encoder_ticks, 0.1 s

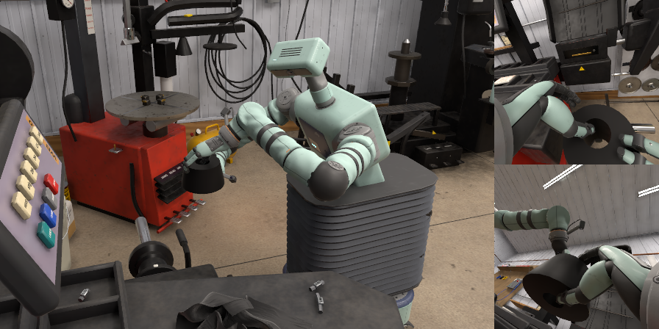R joints 70 39 -54 102 51 36 -16, 582 80 846, 42 91 -1, -2 2 100, 64, tips 13 3 104, 18 79 105, 3 80 105. L joints 100 73 -48 123 -154 99 -100, 631 141 885, 30 -47 -83, -88 -47 -6, 46, tips 14 -10 105, 18 -68 105, 4 -70 106. Torso joints 38. Camera 878 1278 1403, -30 -86 -41, -95 33 1
2850,2486,1438,3210,2626,2455,1868,64,13,3,104,18,79,105,3,80,105,3181,2881,1507,3445,291,3177,914,46,14,-10,105,18,-68,105,4,-70,106,38

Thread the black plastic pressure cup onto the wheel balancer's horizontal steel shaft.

2850,2519,1418,3199,2596,2484,1897,49,16,47,94,17,52,104,3,63,103,3205,2903,1524,3421,331,3181,879,46,13,-10,105,18,-68,105,4,-68,106,38
